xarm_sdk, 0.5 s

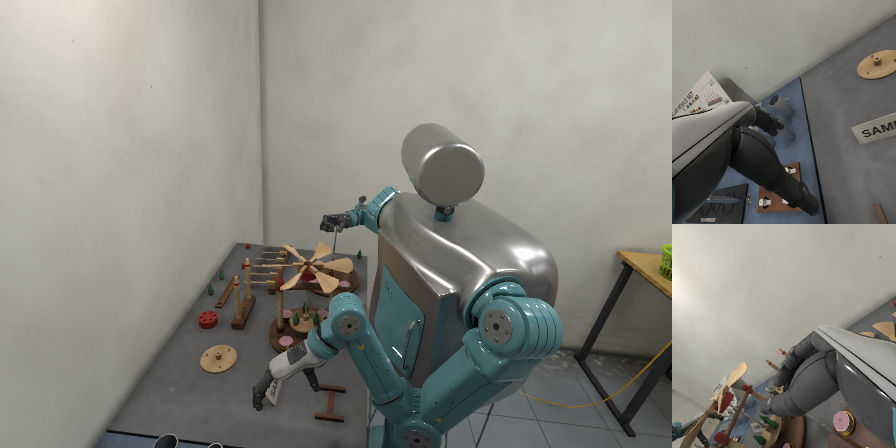R 147 -488 225, 43 90 4, 90 -42 -5, 10, tips 14 12 125, 20 37 108, 5 38 107. L 403 73 156, 0 0 -100, -100 0 0, 96, tips 15 12 123, 21 -106 124, 4 -106 125. Base. Camera 504 548 784, -31 -84 -44, -95 31 7
right.set_servo_cartesian([147.0, -487.9, 224.6, -52.0, -86.4, -63.2])
right.set_gripper_position(92)
right.move_thumb(13.7, 12.0, 125.5)
right.move_index(20.0, 36.5, 108.5)
right.move_middle(4.9, 38.3, 107.0)
left.set_servo_cartesian([403.2, 73.3, 155.6, -180.0, 0.0, -90.0])
left.set_gripper_position(850)
left.move_thumb(15.2, 12.0, 123.1)
left.move_index(21.2, -105.6, 124.2)
left.move_middle(4.1, -106.2, 125.3)
base.move(0.0, 0.0, 0.0)

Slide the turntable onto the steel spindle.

right.set_servo_cartesian([147.1, -487.9, 238.6, -51.7, -86.4, -63.5])
right.set_gripper_position(87)
right.move_thumb(12.1, 12.5, 125.2)
right.move_index(20.0, 36.3, 108.6)
right.move_middle(4.9, 38.1, 106.8)
base.move(-0.1, 0.0, 0.0)
